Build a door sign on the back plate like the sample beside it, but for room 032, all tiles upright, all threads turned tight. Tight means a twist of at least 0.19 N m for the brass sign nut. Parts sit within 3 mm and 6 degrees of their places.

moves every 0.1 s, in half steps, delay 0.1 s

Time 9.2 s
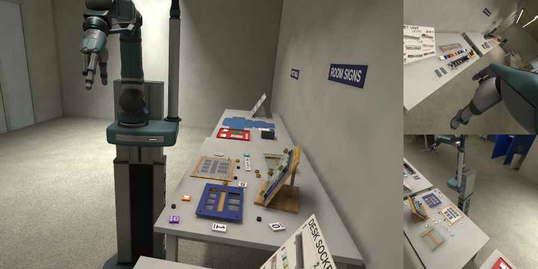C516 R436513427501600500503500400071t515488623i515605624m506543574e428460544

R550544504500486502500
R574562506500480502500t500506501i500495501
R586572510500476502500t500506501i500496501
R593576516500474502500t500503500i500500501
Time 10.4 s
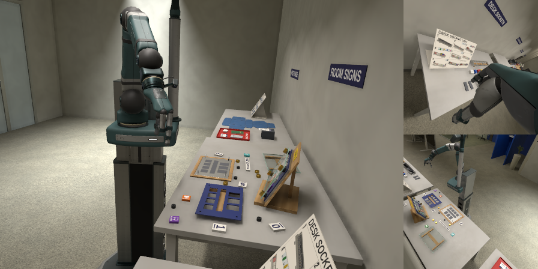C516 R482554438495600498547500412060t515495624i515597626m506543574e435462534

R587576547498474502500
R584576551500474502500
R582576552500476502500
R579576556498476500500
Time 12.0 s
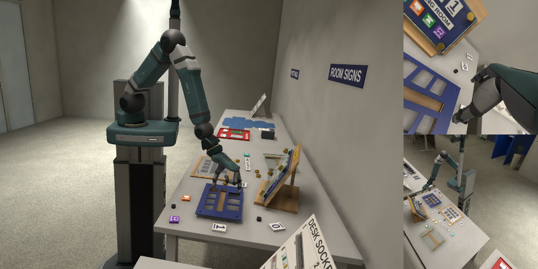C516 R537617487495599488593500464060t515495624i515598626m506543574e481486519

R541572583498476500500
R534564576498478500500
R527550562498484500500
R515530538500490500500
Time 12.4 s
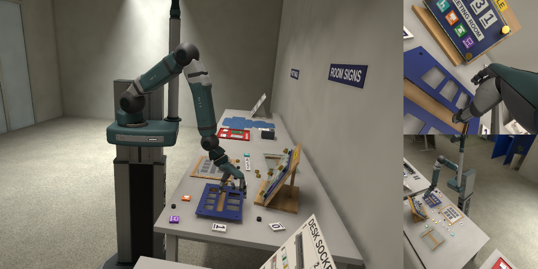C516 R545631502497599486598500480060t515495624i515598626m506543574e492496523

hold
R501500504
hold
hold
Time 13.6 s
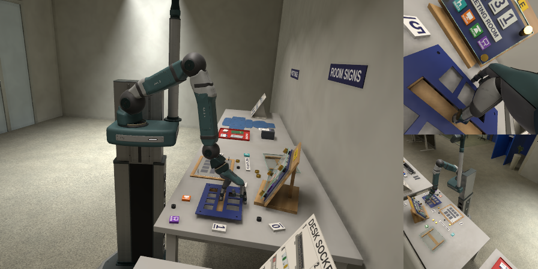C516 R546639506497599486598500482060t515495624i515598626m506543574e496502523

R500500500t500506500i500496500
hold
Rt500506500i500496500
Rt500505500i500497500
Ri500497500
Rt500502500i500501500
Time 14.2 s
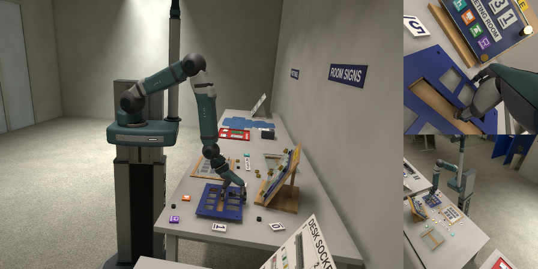C516 R546639506497599486598500482050t516503624i515593626m506543574e496502523

Rt500517500i500485501m500500498
Rt501532497i502469498m500500497
Rt502541493i503458494m500500497
Rt502539494i503461495m500500497
Rt502537494i503463495m500500497
Rt502533495i502467496m501500497
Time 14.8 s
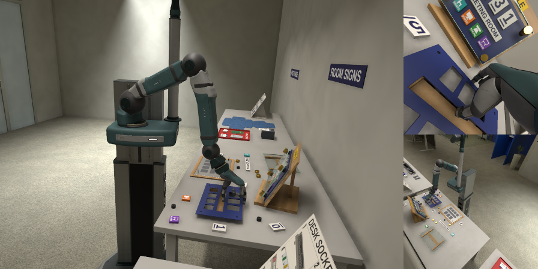C516 R546639506497599486598500482047t515505625i515591626m506543570e496502523

Rt502530497i502470498m501500497
Rt501526498i501474499m500500497
R500496500t501522498i501478499m500500497
R500478500t501521499i501480500m500500497
R500460500t501520499
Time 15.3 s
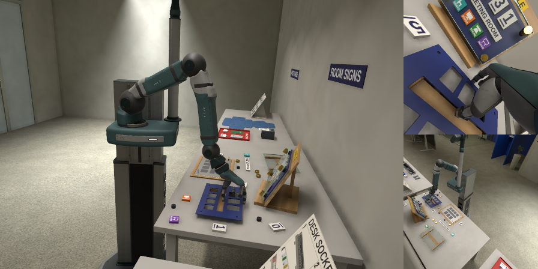C516 R546639506497599486598500482047t515505624i515591626m506543566e496500523

R500448500t501519499i502481500m500501498
R498450500t501521499i502479500
R500468498t501523498i502476499m500501499
R498488500
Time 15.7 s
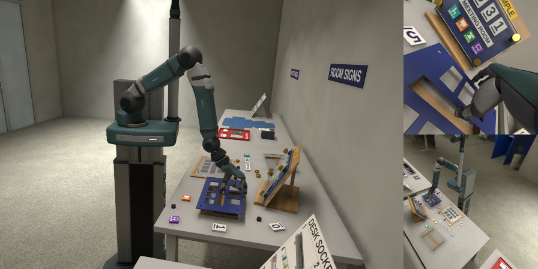C516 R546629506498599486598500482048t516505624i515591626m507544563e491493525

R498498500t501524498i501475499
Ri501477499
Rt501523498i501478499
hold
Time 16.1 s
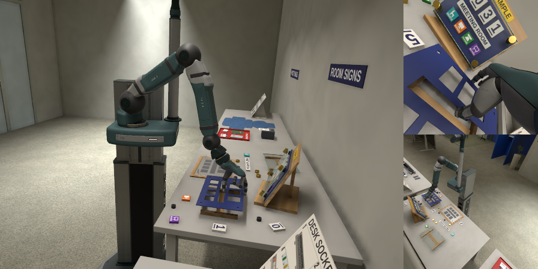C516 R546629506498599486598500482048t516505624i515591626m507545563e491493525

Rt500521499i501479500 B498500500
Rt500520499i501480500 B491500502
Rt500518499i501482500 B480500505
Rt501517499 B469500508
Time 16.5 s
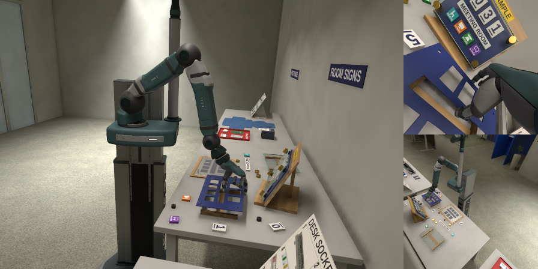C516 R546629508498599486598500482048t515505624i515592626m507545563e491493529

B460500511
Ri501483500 B451499513
B444499515
B437499515
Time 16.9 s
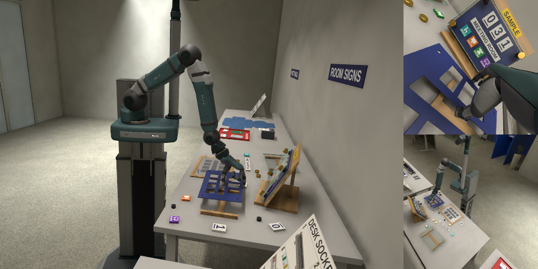C516 R547629529498599486599500486048t516505624i515592626m507545563e491493550

Rt500516500 B432499515
Rt500515500i500484501 B429499516
Ri500485501 B428499517
Rt500517499i500483500 B428499517
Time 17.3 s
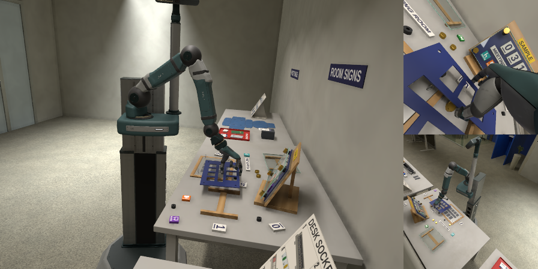C516 R547629562499599485599500490048t516505624i515592626m507545563e491493581

Rt501524498i502475499 B429499517
Rt501529497i502470498 B433499516
Ri502472498 B438499515
Rt501527497i502473498 B445499513
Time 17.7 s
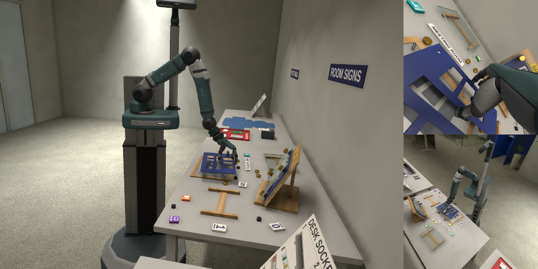C516 R546629597499599485600500495048t516505624i515591626m507545563e489493612

Rt501526498i502474499 B453499511
Rt500524498i502476499 B461499509
Rt500522499i501478500 B471500506
R500500498t500521499i501479500 B482500503
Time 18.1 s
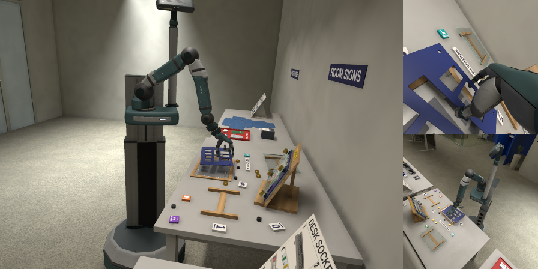C516 R544629619500599485600500498048t516505624i515591626m507545563e487493630

Ri501480500
Rt501523498i502477499
Rt501526498i502474499
Rt501527497i502473498
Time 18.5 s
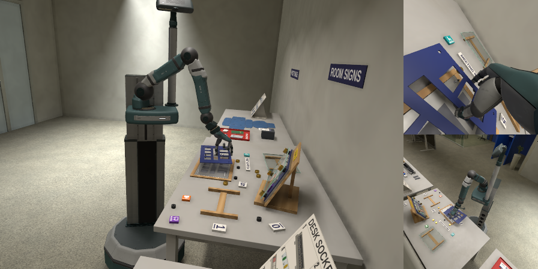C516 R544629622500599486600500498048t516505624i515591626m507545563e487493632

Rt500526498i501474499
Ri501475499
Rt500525498i501476499
hold
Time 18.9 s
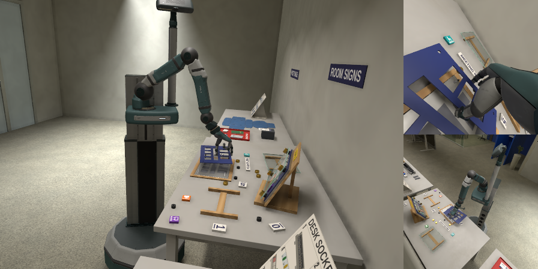C516 R544629622500599485600500498048t515505625i515591626m507545563e487493632

hold
R498502477500506500500
R497508453500510500500
R495512430500516502500t502524498i502477499
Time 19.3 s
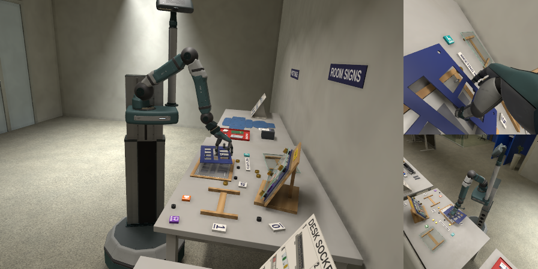C516 R544629619500599486600500496048t515505624i515591626m507545563e487494630

R493514419502518502500
R492510425502518502500
R489510439500514502500
R493504464t501523498i501478499
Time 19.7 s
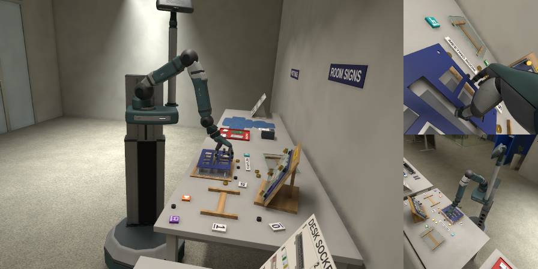C516 R542632605497599487599501484048t516505625i516591626m507545563e486497622

Rt501522499
R499498496i501479500
Rt501520499i501480500
hold
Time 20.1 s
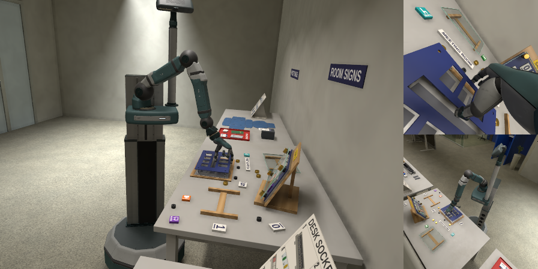C516 R542633602497599486598501482048t516505625i516591626m507545563e486497621

Rt501521499i501478500
R500492500t501522498
R500480500
R500476500t501524498i501475499
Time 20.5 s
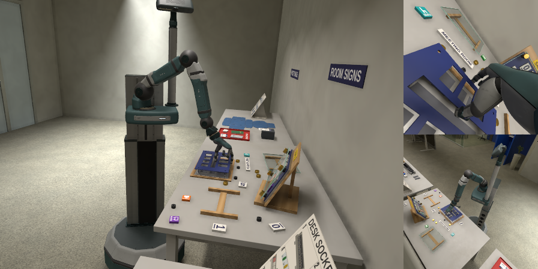C516 R542632602496599486598501482048t516505624i516592626m507545563e485496621

hold
Rt501522498i501476499
R500498500i501477500
Rt500521499i501478500
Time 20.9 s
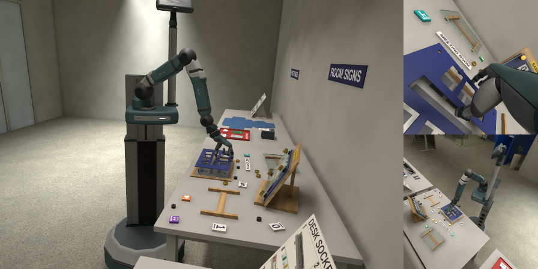C516 R542629602497599486598501482048t516505624i515591626m507545563e485494622

Rt500520499i501480500 B496500500
Rt500519499 B485500500
Ri501479500 B474500500
B471500500
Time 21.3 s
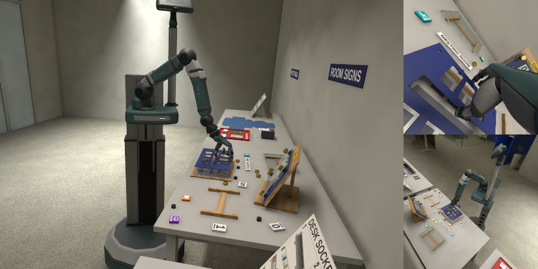C516 R541630605496599487598501482048t515505624i515592626m507545563e484494627

Rt501521499i501478500 B481500500
hold
hold
Rt501523498i502476499
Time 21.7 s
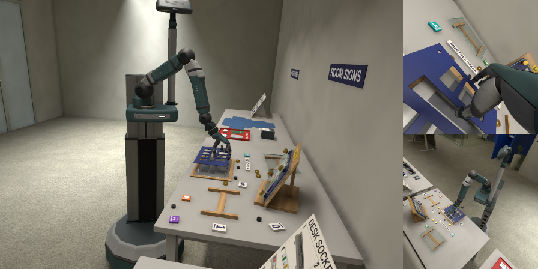C516 R540629612497599486598501482048t516505624i515591626m507545563e483494632

Rt501524498i502475499
hold
Ri501477499
Rt500523498
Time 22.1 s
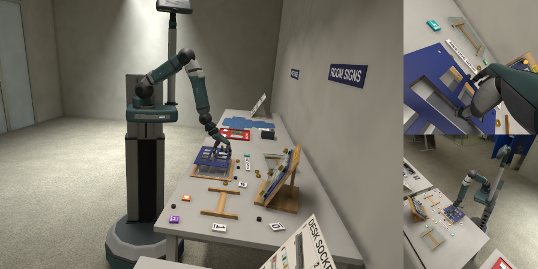C516 R540629612497599486598501482048t516505624i515591626m507545563e483494632

hold
Rt500521499i501479500
hold
R501500494t500520499i501480500
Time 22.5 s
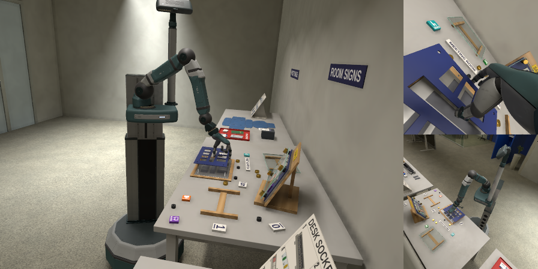C516 R540629611497599486598501482048t515505624i515591626m507545563e483494632

R505506476498500502500t501521499i502479500
R508514459496500501500t501522499i502478500
R510516449494502501500
R509514455496502501500t501523498i501477499
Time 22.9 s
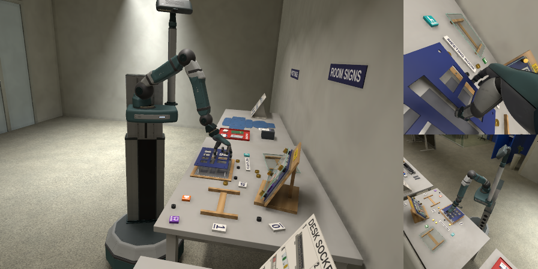C516 R541631606496599484598501482048t515505624i516591626m507545563e484497628

R503506472t501525498i501474499
Rt501526498
Rt501525498
hold
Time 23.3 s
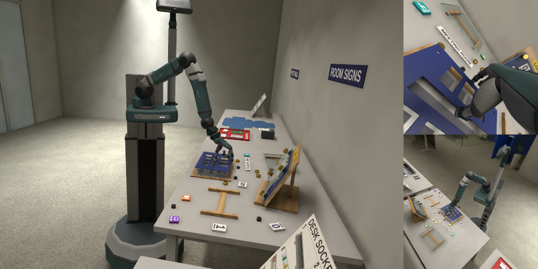C516 R542633601495598483598501481048t515505624i516591626m507545563e484499626

hold
R498504500
R498508502
R500508502
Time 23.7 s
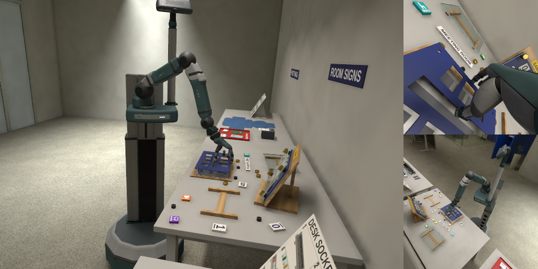C516 R542633601495598483598501481048t515505624i516591626m507545563e484499626

hold
hold
R498498500498500500500
hold
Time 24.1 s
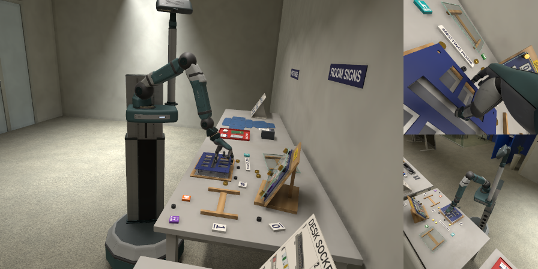C516 R542634601496598483598501481048t515505624i516591626m507545563e485500626

hold
hold
R498500500
R498504500
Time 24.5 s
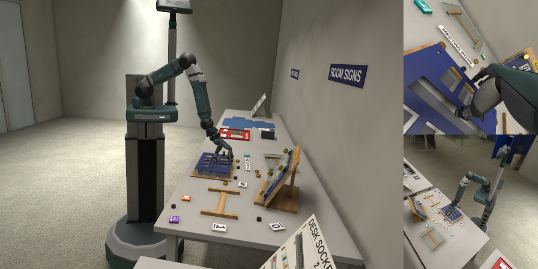C516 R542634601496598482598501482048t515505624i516591626m507545563e485500626

R498506500
R500506500
R500506500
hold
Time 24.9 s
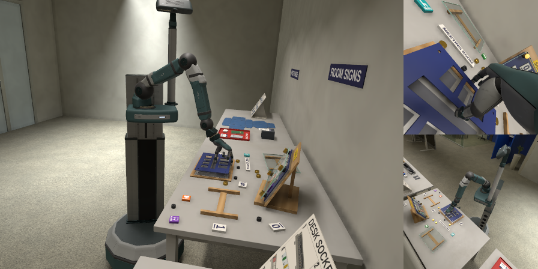C516 R542635601496598482598501482048t515505624i516591626m507545563e485501626

Rt503525498i501475499
hold
hold
R500508500
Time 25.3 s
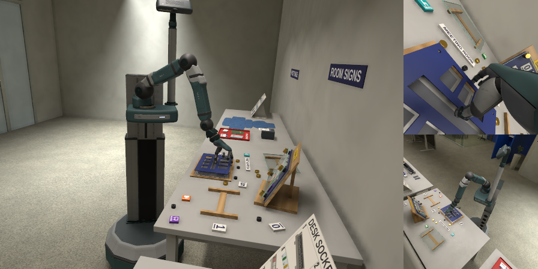C516 R542636601496598482598501482048t516505624i515591626m507545563e485501626

R500516500
R500520500
R498518500
hold
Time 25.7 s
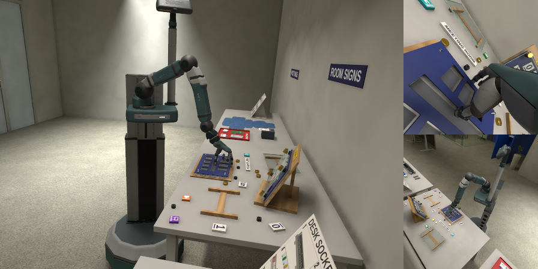C516 R542639602496598482598501482048t516505624i515591626m507545563e487504625

hold
Rt501524498
R500500498
R500502498500500500500t501518499i501482500
Rt500506500i500494500
Rt500499500i500501500
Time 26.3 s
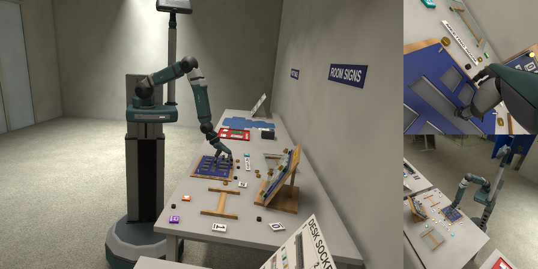C516 R542640602496598482598500482048t516504624i515591626m507545563e487505625

Rt500497500i500503500
Rt500495500i500505500
R498500500t500492500i500506500m500499505
Rt500492500m500498507
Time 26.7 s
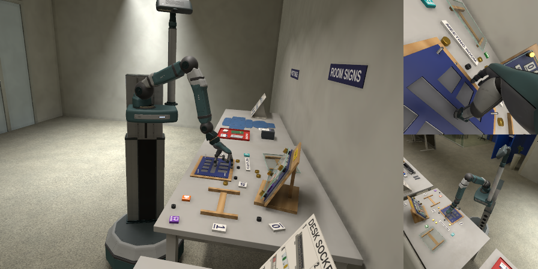C516 R542640601496598482598501482055t516500624i515596626m507545563e487505625

Rt499496500i500499500m500498507
Rt499500500i500498500m500500506
Rt500502500
Rt500502500m500501503
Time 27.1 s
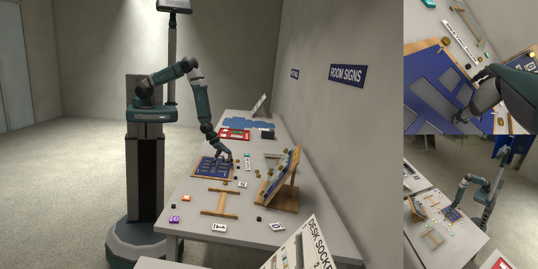C516 R542640601496598482598501482060t515495624i515597626m507543572e487505625

hold
R500496500
R500484500
R500472500
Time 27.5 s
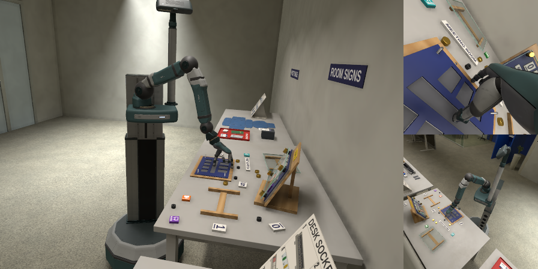C516 R542639601496598482598501482059t515497624i515597625m507544574e487504625

R500466500
R498468500
R498480500
hold
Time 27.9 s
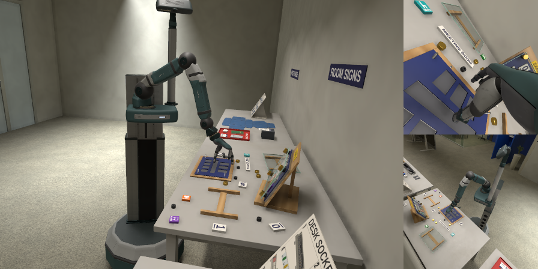C516 R542633601496598482598501482059t515497624i515597625m507544574e484499626

hold
hold
R500498500 B504500496
B516500483
R501500496 B532499464
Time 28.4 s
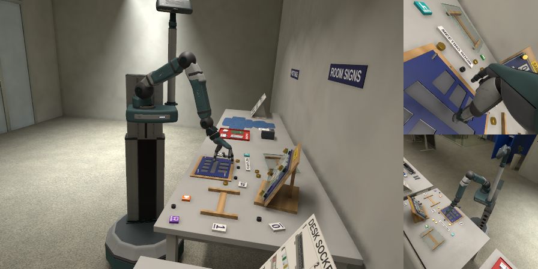C516 R541632600496598482598501481059t515497624i515597625m507544574e484499623

B546498448
R500502492 B554497440
R498500500 B555497440
B548498447
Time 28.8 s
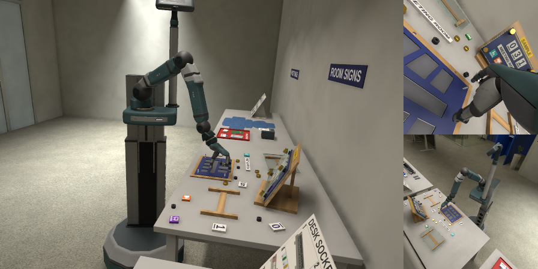C516 R532633563493598483594501467059t515497624i515597625m507544574e477499593

B536499461
R499498504500500500500 B519499479
R501496506 B509500493
B511500500
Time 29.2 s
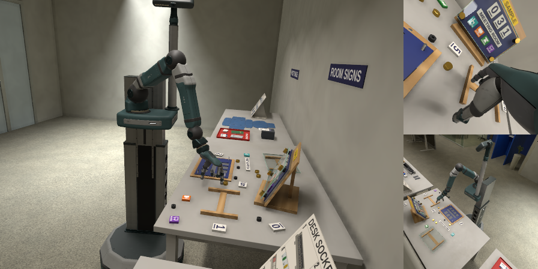C516 R523633539492598484591501458059t515497624i515597625m507544574e473499578

B524500500
B537500498
B547499496
B556499495
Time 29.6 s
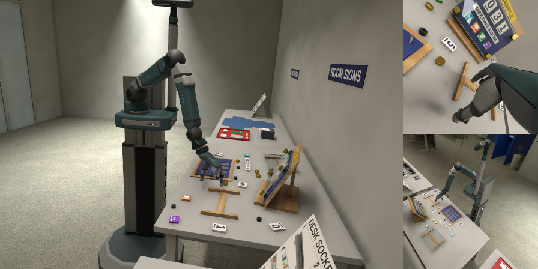C516 R522633529492598484591501458059t515497624i515597625m507544574e471499565

B562499496
B568500498
B569500497
B570500495
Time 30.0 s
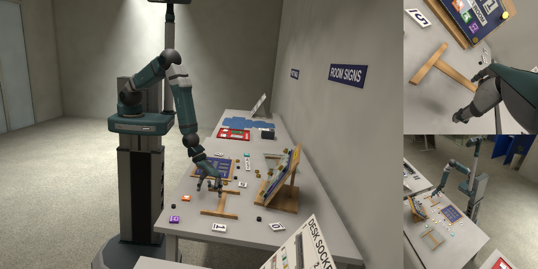C516 R518633502491598484590501456059t515497624i515597625m507544574e469499538

B568499494
R500500500 B564499495
B558500497
B549500498
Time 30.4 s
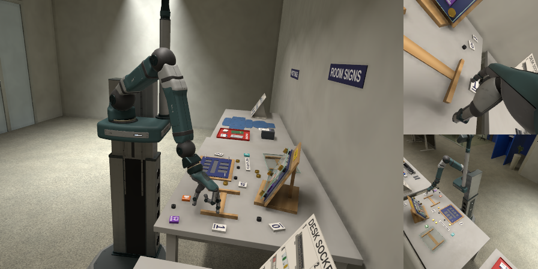C516 R514633473491598484589501455059t515497624i515597625m507544574e465499511

B539500497
B528500497
B516500499
hold
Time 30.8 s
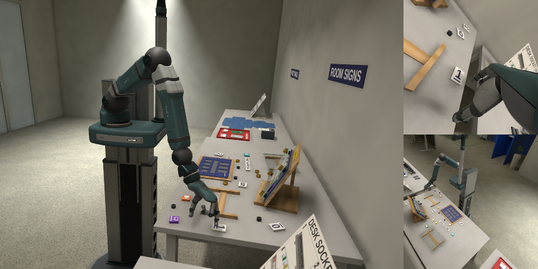C516 R512633458491598484589501455059t515497624i515597625m507544574e464499498

hold
hold
hold
hold
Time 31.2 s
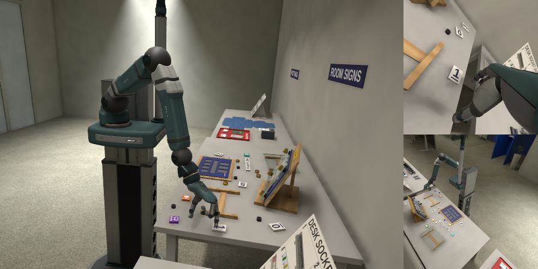C516 R512633458491598484589501455059t515497624i515597625m507544574e464499498

hold
hold
R480502510494492501500t500511500i500490500
R459506523485484503500t500512500i500488500
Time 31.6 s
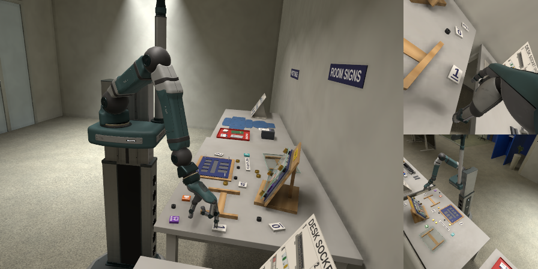C516 R512633457491598484589501455058t515497624i515597626m507544574e464498498

R434510538477476506500t500511500i500489500
R422512546470470508500t500510500i500490500
R415514551468468510500t500509500i500491500m500500499
R417514551468470510500t500502500i500497500m499500500
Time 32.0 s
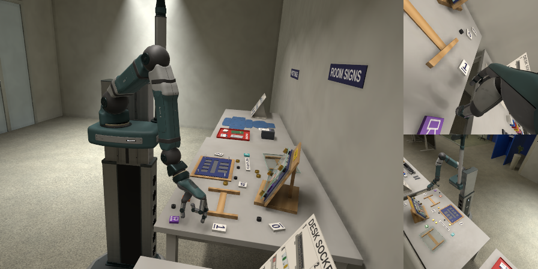C516 R499634465492593465596498472036t515512625i515581626m507544574e463498498

R431512542474476509500i500498500
R449510531480482506500t500513498i501485497m500500499
R472506517489490504500t500502500i500500499m500500501
Ri500504500
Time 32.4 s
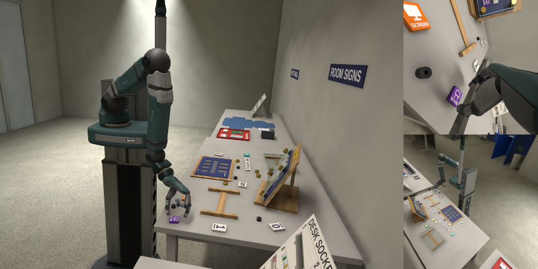C516 R486636472494585448599500488023t515519624i516571624m506543573e464501496

Ri499508501m500500501
hold
R500504498t499500500i500500501
R498522500t500501500i500499500
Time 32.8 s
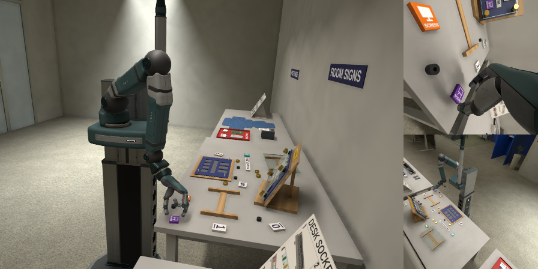C516 R486636472494585448599500488031t515515625i515579625m506543574e464502496

R496538499i500499500
R498532500
hold
R500502502
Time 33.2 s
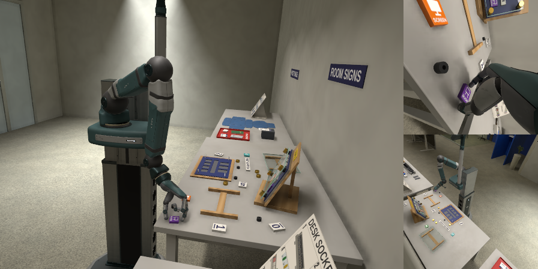C516 R485642472494585448599500488029t515516625i515577625m506543574e467507494

Rt501500500
Rt501505500i500495500
hold
hold
Rt501505500i501495500
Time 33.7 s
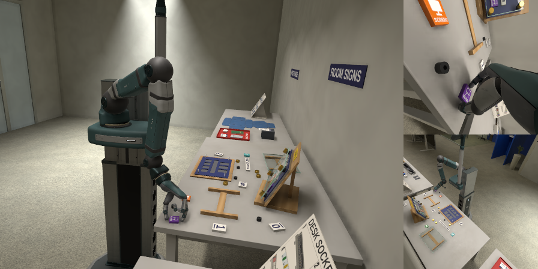C516 R485642472494585448599500488025t514519625i515575625m506543574e467507494

Rt501505500i500495500
Rt501505500i500494500
Rt501505500i500494500
Rt501502500i501498500
